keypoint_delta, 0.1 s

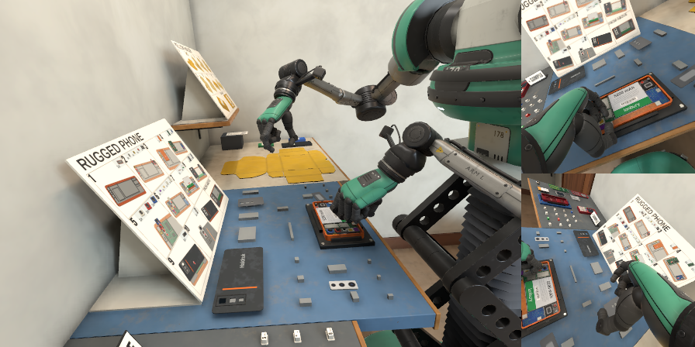R 41 180 710, 10 99 -12, -75 0 -67, 36, tips 15 12 112, 15 82 113, 7 43 74, -10 40 67, -21 39 59. L 183 319 563, -1 98 22, 100 0 5, 4, tips 17 -33 106, 18 -60 107, 7 -43 74, -10 -40 66, -22 -40 59. Base. Camera 349, -3 32 95, 100 8 0

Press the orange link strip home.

R500500500497500496503500502t500500500i500499500m500500499r499500499l500500500 L501499512519500492496502492t500510500i498490500m500500500r500500500l500500500
